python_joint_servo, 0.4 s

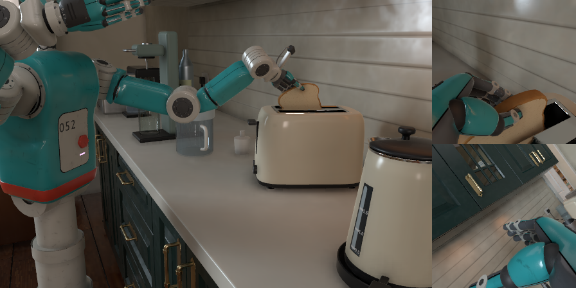R joints 50 62 1 132 -123 47 -58, 331 -154 426, 44 88 17, 87 -46 18, 63, tips 10 -8 81, 14 69 82, 3 70 83, -8 70 80, -19 69 68. L joints 70 18 4 60 -39 -78 104, 493 387 243, 77 31 -56, 36 -93 -2, 5, tips 11 -23 82, 14 -38 83, 3 -38 83, -8 -43 80, -18 -44 72. Torso joints 426. Camera 648 -649 371, -34 90 -26, 94 35 0
right.servo_j([0.869, 1.086, 0.014, 2.309, -2.142, 0.825, -1.021])
right.gripper.move(0.063)
right.move_thumb(0.010, -0.008, 0.081)
right.move_index(0.014, 0.069, 0.082)
right.move_middle(0.003, 0.070, 0.083)
right.move_ring(-0.008, 0.070, 0.080)
right.move_little(-0.019, 0.069, 0.068)
left.servo_j([1.219, 0.316, 0.062, 1.042, -0.678, -1.356, 1.822])
left.gripper.move(0.005)
left.move_thumb(0.011, -0.023, 0.082)
left.move_index(0.014, -0.038, 0.083)
left.move_middle(0.003, -0.038, 0.083)
left.move_ring(-0.008, -0.043, 0.080)
left.move_little(-0.018, -0.044, 0.072)
torso.move(0.426)

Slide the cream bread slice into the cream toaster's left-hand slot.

left.gripper.move(0.039)
left.move_thumb(0.010, -0.001, 0.082)
left.move_index(0.014, -0.058, 0.083)
left.move_middle(0.003, -0.056, 0.083)
left.move_ring(-0.008, -0.058, 0.080)
left.move_little(-0.019, -0.058, 0.072)
